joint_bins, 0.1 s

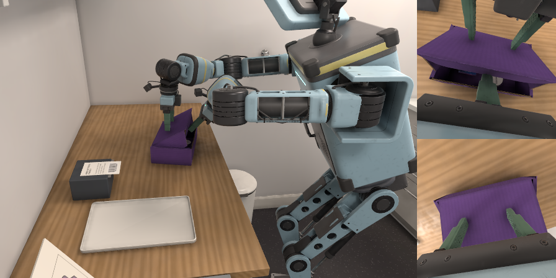R joints 105 8 -71 59 72 -99 47, 617 -64 918, 0 0 -100, 1 -100 0, 80. L joints 112 3 -100 98 45 -86 100, 529 -65 901, 64 0 -77, 0 -100 0, 0. Torso joints 411. Base. Camera 417 1021 1409, 4 -89 -45, -100 -6 4

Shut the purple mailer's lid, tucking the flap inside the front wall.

127 129 128 129 127 129 129 185 127 128 128 130 127 126 130 0 128 128 128 128
